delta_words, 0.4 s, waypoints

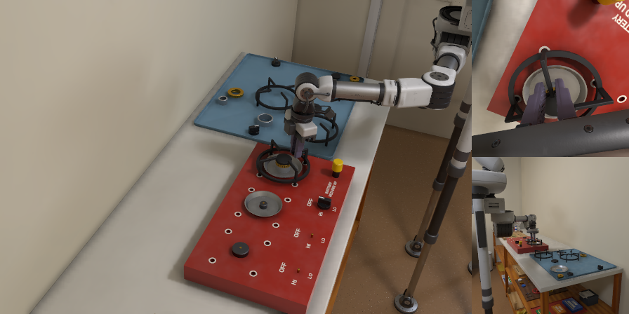R 218 1049 1358, -4 100 -2, 41 0 -91, 16. Base. Camera 1164, 2 62 78, 100 -4 0

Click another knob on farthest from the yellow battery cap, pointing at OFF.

R right 1 up 31 away 18 ccw 2 B500500500
